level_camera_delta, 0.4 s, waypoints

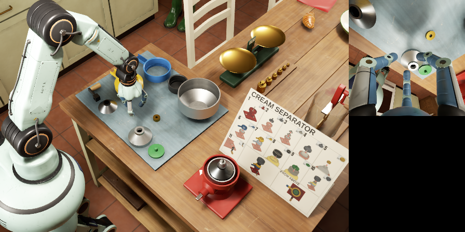R -171 1165 966, 3 100 -1, 85 -3 -53, 47, tips 0 -31 146, 28 16 147, -28 16 146. Base. Camera 1303, 0 78 62, 100 0 0

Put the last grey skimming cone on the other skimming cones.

R380544602502497503501t500500500i500500500m501500500 B500500500
